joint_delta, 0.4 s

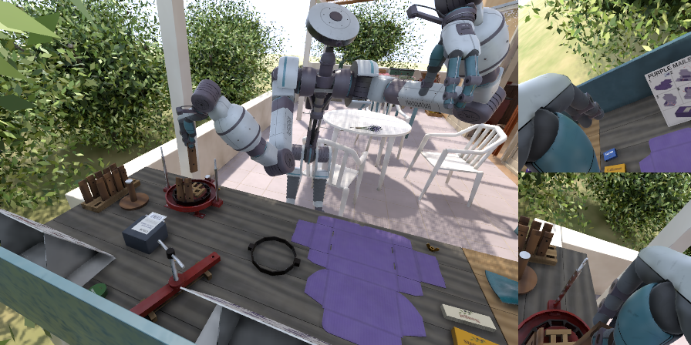R joints 61 -5 36 109 -91 -115 44, 497 -562 356, -6 -6 -100, -69 -72 9, 3, tips 21 46 153, 29 68 155, 6 70 154. L joints 102 42 -48 103 65 -109 47, 693 202 634, 0 0 -100, -100 0 0, 119, tips 21 14 152, 30 -130 154, 6 -130 154. Torso joints 541. Base. Camera 1367 -176 743, -87 -9 -49, -13 99 4

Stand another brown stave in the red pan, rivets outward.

R413488503495576496589497t501516494i499488495m500495497 L500501501500500500500500 B500500500
